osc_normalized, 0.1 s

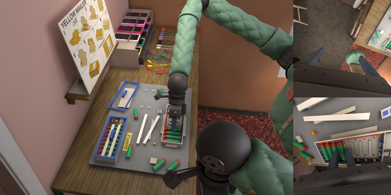R 663 68 45, 4 29 -96, -13 -95 -29, 21. L 630 536 325, 0 0 -100, 0 -100 0, 110. Camera 741 786 865, 4 -74 -67, -100 -4 -2

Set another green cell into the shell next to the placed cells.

[0.000, 0.000, 0.000, 0.000, 0.000, 0.000, 0.42, 0.000, 0.000, 0.000, 0.000, 0.000, 0.000, -1.00]
